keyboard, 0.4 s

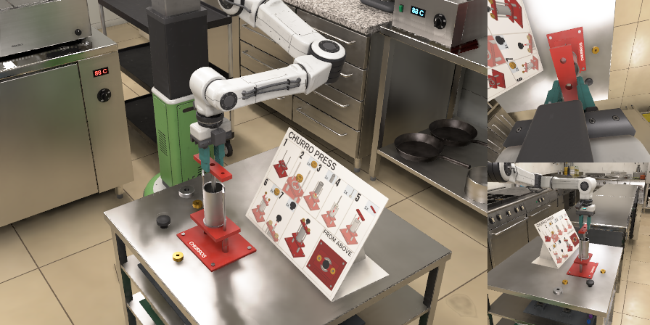R -90 859 1365, 0 100 0, -82 0 -57, 32. Base. Camera 1949, -1 53 85, 100 1 0

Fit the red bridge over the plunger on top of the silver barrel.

> f20 x32
